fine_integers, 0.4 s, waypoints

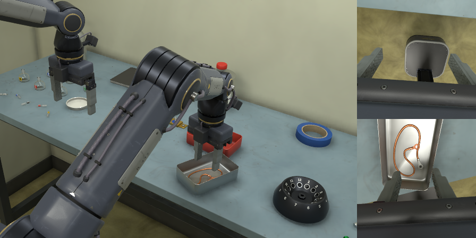R 618 -186 931, 1 0 -100, -22 -98 0, 51. L 486 148 1049, 0 0 -100, 0 -100 0, 110. Camera -179 -572 1576, 74 44 -51, 54 -84 5
61772,-18626,93053,-31213,3400,-76,5098,48582,14785,104934,31416,0,-33,11000

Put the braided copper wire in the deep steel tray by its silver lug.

56416,-18727,98867,-31220,3388,-26,5958,48544,14771,104942,31417,-2,-14,11000
